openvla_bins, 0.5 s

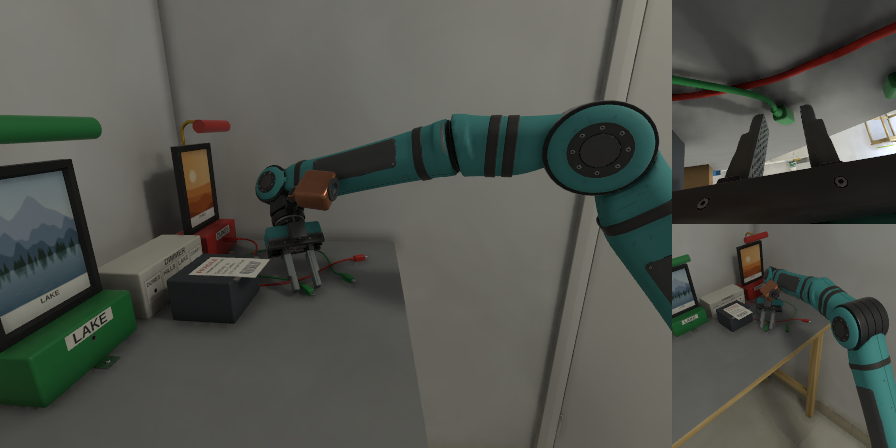R -57 114 644, 29 86 -42, 92 -13 37, 32. Camera 308, -2 -96 -28

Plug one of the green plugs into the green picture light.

128 128 128 128 128 128 65
